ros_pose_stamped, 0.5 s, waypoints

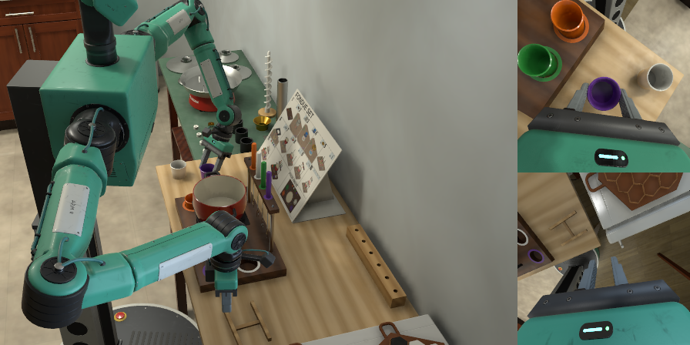R 383 -394 265, 0 1 -100, 9 -100 -1, 28. L 250 394 65, -34 -32 -89, -69 73 0, 57. Base. Camera 477 -1348 1309, -2 81 -58, 100 4 2
right_pose: {position: {x: 0.3827, y: -0.3944, z: 0.2651}, orientation: {x: -0.999, y: -0.043, z: 0.002, w: 0.006}}
right_gripper: {position: 0.0283}
left_pose: {position: {x: 0.2499, y: 0.3936, z: 0.0645}, orientation: {x: 0.360, y: -0.902, z: 0.087, w: 0.221}}
left_gripper: {position: 0.0571}
base: {forward: 0.0000, left: 0.0000, turn_left: 0.000}

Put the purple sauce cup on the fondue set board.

right_pose: {position: {x: 0.3824, y: -0.3951, z: 0.2658}, orientation: {x: -0.999, y: -0.037, z: 0.002, w: 0.004}}
left_pose: {position: {x: 0.2419, y: 0.3432, z: 0.1745}, orientation: {x: 0.240, y: -0.941, z: 0.059, w: 0.232}}
left_gripper: {position: 0.0522}
base: {forward: 0.0002, left: 0.0000, turn_left: 0.000}
